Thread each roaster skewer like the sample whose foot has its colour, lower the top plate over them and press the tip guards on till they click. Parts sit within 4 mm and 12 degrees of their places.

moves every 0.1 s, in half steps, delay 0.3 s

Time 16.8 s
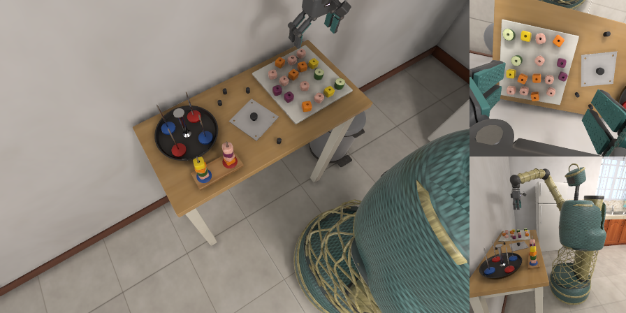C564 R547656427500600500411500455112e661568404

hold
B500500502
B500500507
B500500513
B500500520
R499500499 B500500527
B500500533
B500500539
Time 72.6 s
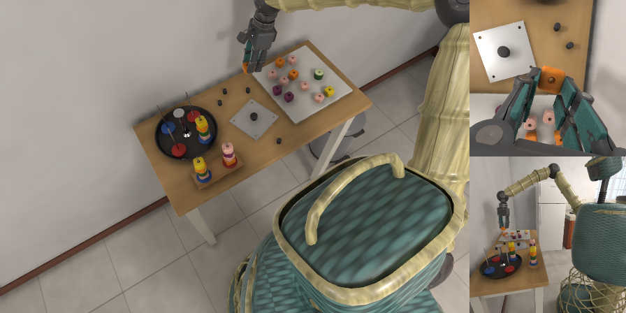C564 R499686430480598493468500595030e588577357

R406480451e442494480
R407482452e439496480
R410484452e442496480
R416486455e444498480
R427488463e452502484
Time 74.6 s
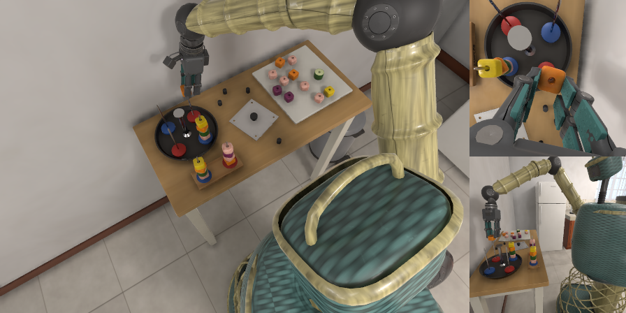C564 R451683405479598493468500595031e553575347

R501590499e477532527
R501578499e481528523
R501556499e485522519
R500536500501500499509e489514512
R500516500
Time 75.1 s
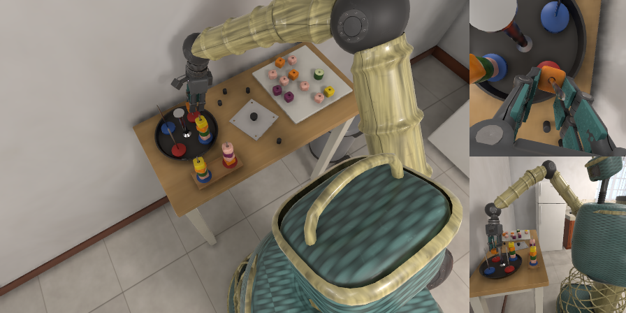C564 R451707405479598493468501595030e548583354

hold
hold
hold
hold
R500480500
R500456500
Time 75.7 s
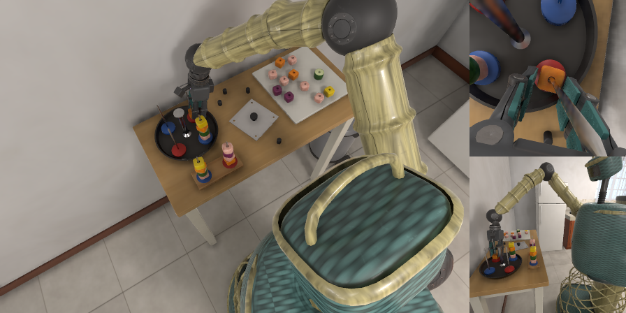C564 R451713405480598493468500595040e545586357

R500426500
R500406500
R499394499e531464471
R504396498e533468474
R530414509500502500500
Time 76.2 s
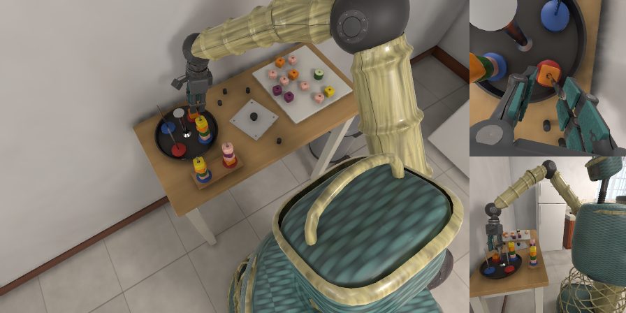C564 R451702405480598493468500595040e547582353

R557440516
R583472524499504501500
R600498529e577486507
R605512529499504499500e578492511
R605516529499504499500
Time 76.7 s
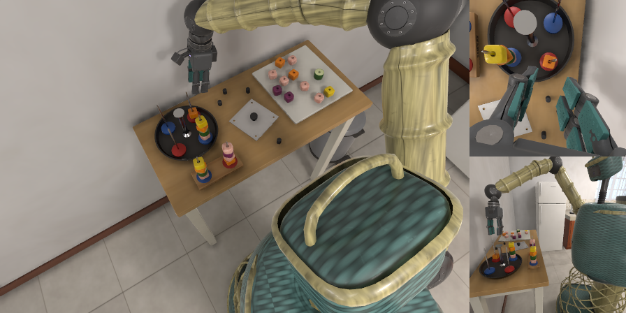C564 R460679407480598494470499595040e558573346

R604518528500504500500
R604518528501504499500
R605520529500504497500e567500506
R602522529499506499500e571504510
R602526529e567506509
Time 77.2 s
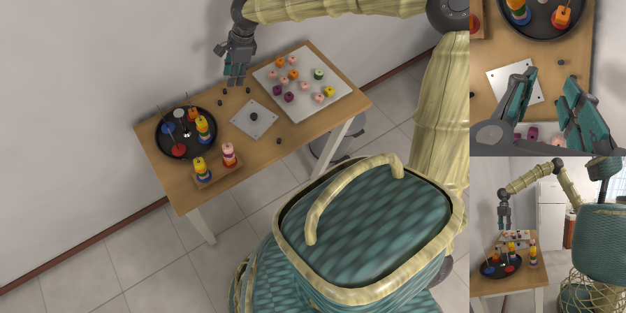C564 R489683415478597494473500596040e579570347

R602526529501504499500e562508504
R601528528501504499500e562510504
R601528528499504499500e561510506
R601532528499506499500e558512506
R600536526e557516507
